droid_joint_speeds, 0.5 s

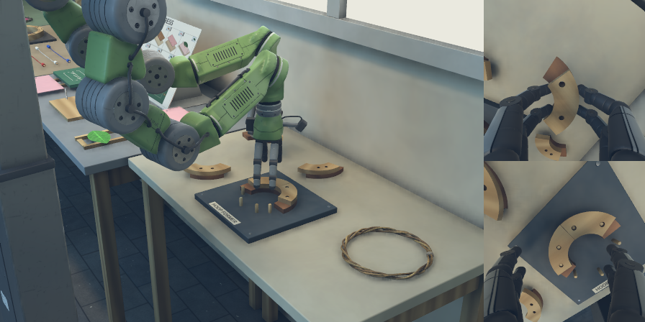R joints -8 -15 49 80 61 -149 -155, 452 -143 74, 0 0 -100, -71 -70 0, 126, tips 19 -74 147, 18 74 147, -18 74 146, -18 -74 147. L joints -15 28 20 56 133 130 -10, 601 61 72, 1 0 -100, 93 38 1, 35, tips 19 25 146, 18 -26 146, -18 -26 146, -18 25 146. Torso joints 694. Base. Camera -390 -1194 721, 53 73 -42, 81 -59 -2

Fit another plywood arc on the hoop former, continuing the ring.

[0.68, -0.01, 0.14, -0.19, -0.13, 0.16, 0.69, 0.00, 0.000, 0.000, 0.000, 0.000, 0.000, 0.000, 0.000, 0.000, 0.000, 0.000, 0.000, 0.000, -0.41, -0.41, 0.10, 0.55, -0.35, 0.47, 1.63, 0.84, 0.000, 0.000, 0.000, 0.000, 0.000, 0.000, 0.000, 0.000, 0.000, 0.000, 0.000, 0.000, 0.000, 0.000, 0.000, 0.000]
